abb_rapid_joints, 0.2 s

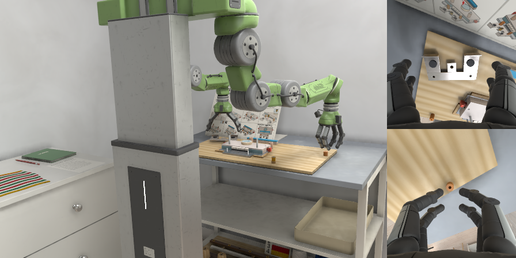R joints 16 19 55 22 40 -119 54, 597 -349 64, 0 0 -100, 87 -50 0, 29, tips 18 -22 146, 18 23 146, -18 23 146, -18 -23 147. L joints 2 39 45 3 33 -105 140, 664 214 70, 0 0 -100, 31 -95 0, 126, tips 18 84 141, 18 -83 141, -18 -83 141, -18 83 141. Torso joints 700. Base. Camera -973 -782 485, 79 58 -21, 58 -81 -5
T_ROB_R: MoveAbsJ [16.3,19.5,55.3,21.8,40.0,-118.7,53.9], vmax, fine, tool0;
T_ROB_R: g_MoveTo 29.1;
T_ROB_R: Set_thumb [18.4,-22.5,146.5];
T_ROB_R: Set_index [18.4,22.6,146.4];
T_ROB_R: Set_middle [-18.4,23.1,146.5];
T_ROB_R: Set_ring [-18.4,-23.0,146.9];
T_ROB_L: MoveAbsJ [1.5,39.4,44.8,2.9,32.9,-105.0,139.8], vmax, fine, tool0;
T_ROB_L: g_MoveTo 126.1;
T_ROB_L: Set_thumb [18.4,83.7,141.3];
T_ROB_L: Set_index [18.4,-83.2,141.0];
T_ROB_L: Set_middle [-18.4,-83.0,141.0];
T_ROB_L: Set_ring [-18.4,83.4,140.9];
Set_torso [700.3];
Set_base [0.0,0.0,0.0];

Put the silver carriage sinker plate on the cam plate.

T_ROB_R: g_MoveTo 29.3;
T_ROB_R: Set_thumb [18.4,-22.1,146.5];
T_ROB_R: Set_index [18.4,22.7,146.4];
T_ROB_R: Set_middle [-18.4,23.7,146.9];
T_ROB_R: Set_ring [-18.4,-22.9,147.0];
T_ROB_L: MoveAbsJ [1.5,39.9,43.4,2.7,32.2,-103.6,142.2], vmax, fine, tool0;
T_ROB_L: Set_thumb [18.4,83.7,141.4];
T_ROB_L: Set_index [18.4,-83.5,140.9];
T_ROB_L: Set_middle [-18.4,-83.4,140.6];
T_ROB_L: Set_ring [-18.4,83.8,140.7];
Set_base [-0.1,0.0,0.0];
